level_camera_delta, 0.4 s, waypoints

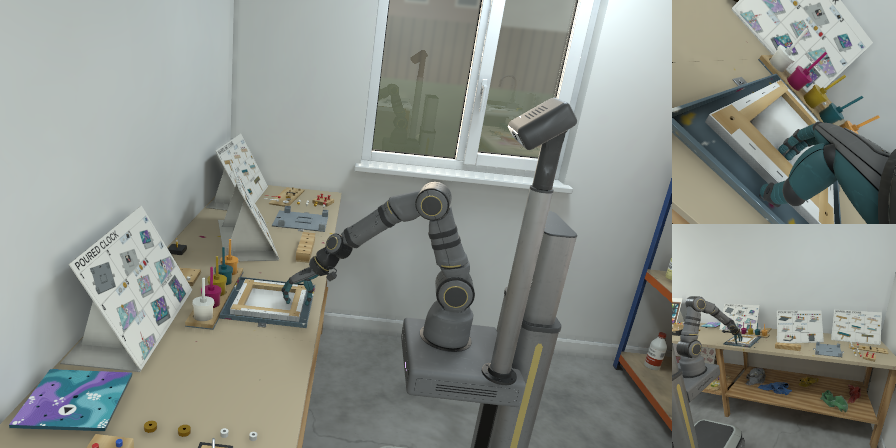R -43 787 1462, 0 100 -1, -100 0 8, 44, tips 12 12 105, 18 69 105, 3 70 105. Base. Camera 1625, 3 34 94, 100 -9 0

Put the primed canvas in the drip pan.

R500476501500500500499t500500500i500498500m500498501
